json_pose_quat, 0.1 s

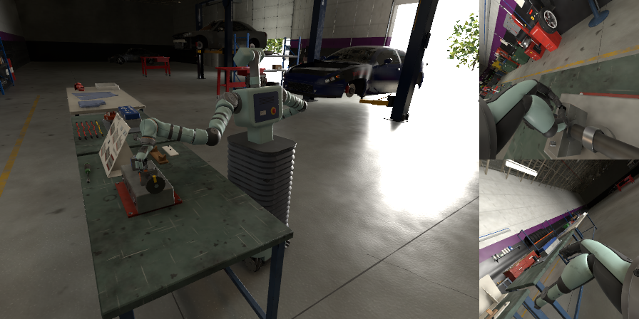R 402 -274 149, 21 98 -5, 98 -20 9, 81, tips 13 -10 103, 18 89 104, 3 90 105. L -59 810 165, -1 0 -100, 65 -76 0, 0, tips 15 -30 90, 16 -49 92, 5 -36 61. Base. Camera -1099 1230 666, 66 -64 -38, -69 -72 2
{"right": {"position": [0.402, -0.274, 0.149], "rotation": [0.408, -0.542, -0.484, -0.553], "gripper": 0.081, "thumb": [0.013, -0.010, 0.103], "index": [0.018, 0.089, 0.104], "middle": [0.003, 0.090, 0.105]}, "left": {"position": [-0.059, 0.810, 0.165], "rotation": [0.001, -0.939, -0.344, 0.003], "gripper": 0.000, "thumb": [0.015, -0.030, 0.090], "index": [0.016, -0.049, 0.092], "middle": [0.005, -0.036, 0.061]}, "base": [0.000, 0.000, 0.000]}

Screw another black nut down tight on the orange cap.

{"right": {"position": [0.401, -0.275, 0.150], "rotation": [0.408, -0.542, -0.483, -0.554]}, "left": {"rotation": [0.001, -0.975, -0.223, 0.002], "thumb": [0.018, -0.049, 0.076], "index": [0.020, -0.028, 0.076], "middle": [0.005, -0.036, 0.058]}}
